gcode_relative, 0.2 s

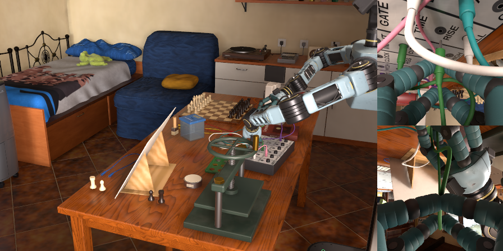R 479 4 1010, 61 61 -50, -71 71 0, 0, tips 19 -5 109, 19 7 109, -19 7 129, -19 -7 129. L 515 22 874, 14 -66 -74, 98 22 -1, 5, tips 18 10 130, 19 -11 130, -19 -6 132, -19 4 132. Base. Camera 125 1833 1650, 34 -87 -36, -93 -36 0

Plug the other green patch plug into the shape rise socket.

T1 G91 G1 X0.1 Y-0.3 Z-0.8
T2 G91 G1 X0.1 Y0.3 Z-0.9 A0.0 B0.0 C0.0 S0.0
